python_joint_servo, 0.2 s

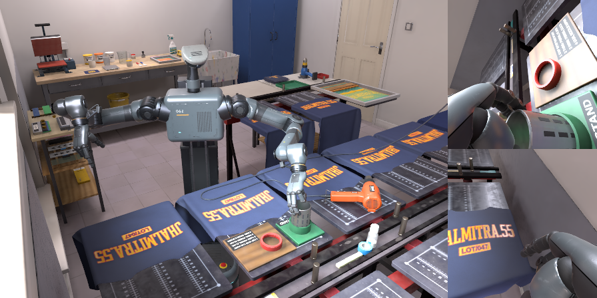R joints -16 76 44 107 -89 97 -154, 396 -404 301, -23 33 -92, 93 -22 -31, 71, tips 17 -13 122, 29 105 124, 6 44 75, -13 40 67. L joints -3 70 -4 115 53 -52 -14, 557 436 119, 22 35 -91, -83 56 1, 72, tips 15 -4 124, 28 -91 125, 6 -93 125, -14 -43 56. Torso joints 692. Base. Camera 1681 111 937, -90 2 -44, 3 100 -2
right.servo_j([-0.286, 1.320, 0.764, 1.864, -1.559, 1.697, -2.690])
right.gripper.move(0.071)
right.move_thumb(0.017, -0.013, 0.122)
right.move_index(0.029, 0.105, 0.124)
right.move_middle(0.006, 0.044, 0.075)
right.move_ring(-0.013, 0.040, 0.067)
left.servo_j([-0.053, 1.222, -0.064, 2.001, 0.927, -0.912, -0.238])
left.gripper.move(0.072)
left.move_thumb(0.015, -0.004, 0.124)
left.move_index(0.028, -0.091, 0.125)
left.move_middle(0.006, -0.093, 0.125)
left.move_ring(-0.014, -0.043, 0.056)
torso.move(0.692)
base.move(0.000, 0.000, 0.000)

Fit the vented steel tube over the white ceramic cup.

right.servo_j([-0.290, 1.316, 0.769, 1.865, -1.560, 1.700, -2.693])
right.move_index(0.029, 0.105, 0.123)
left.servo_j([-0.051, 1.225, -0.063, 2.004, 0.927, -0.918, -0.234])
left.gripper.move(0.078)
left.move_thumb(0.016, 0.002, 0.123)
left.move_index(0.028, -0.096, 0.125)
left.move_middle(0.006, -0.097, 0.125)
left.move_ring(-0.014, -0.042, 0.058)
